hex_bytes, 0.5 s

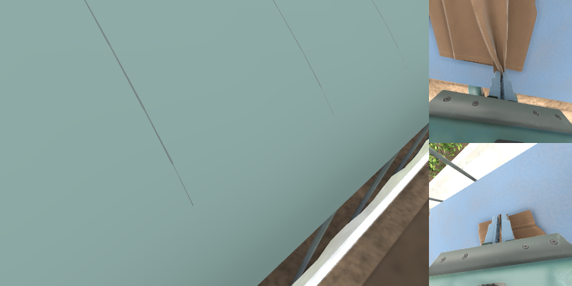R 372 987 1043, 59 76 -28, -73 34 -60, 7. L 19 948 1317, 0 100 -1, -78 -1 -63, 4. Base. Camera 1065, 1 66 75, 100 -2 0

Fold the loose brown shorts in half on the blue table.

88169074C800800800EF47EB5F6552800800800FFF800800800
